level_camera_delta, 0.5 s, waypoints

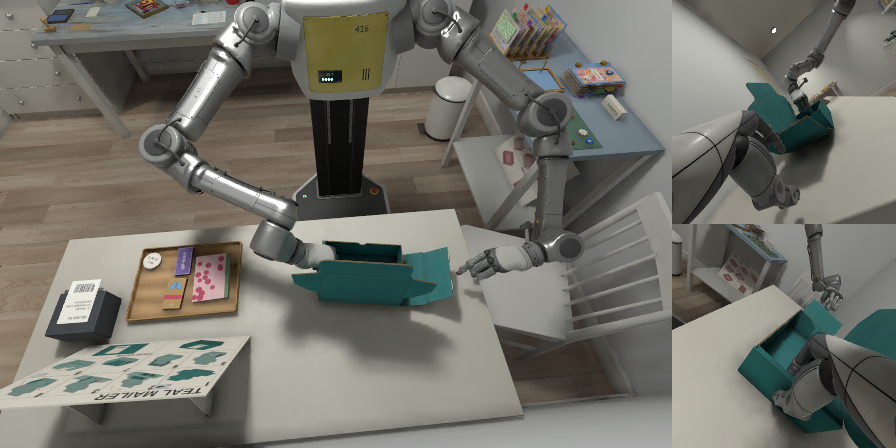R -48 831 354, 0 100 -2, 100 0 8, 0, tips 17 40 133, 18 59 133, 7 49 65, -11 47 60. L 356 818 334, -59 80 -13, 77 60 19, 34, tips 13 -16 134, 16 -86 135, 7 -47 80, -11 -43 71. Base. Camera 873, -1 86 52, 100 1 0

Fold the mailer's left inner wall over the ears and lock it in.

R498511501502500500500t503529486i505474486m500499504r500500500 L484496500500500500499t500500500i500500500m500499500r500500500 B500500500
